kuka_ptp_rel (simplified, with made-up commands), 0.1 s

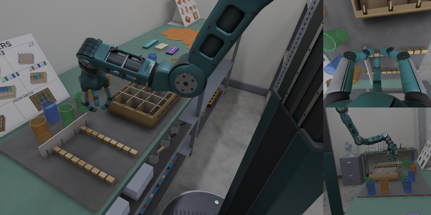R joints 14 15 85 -31 -72 -130, 492 -160 110, 1 -3 -100, -48 88 -3, 19, tips 0 -18 153, 15 9 152, -15 9 153. Torso joints 812. Base. Camera 259 427 569, 1 -79 -61, -100 -5 5

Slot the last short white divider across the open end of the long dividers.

PTP_REL {A1 -0.91, A2 1.26, A3 -1.69, A4 3.09, A5 2.34, A6 -4.82}
GRIP(19.0)
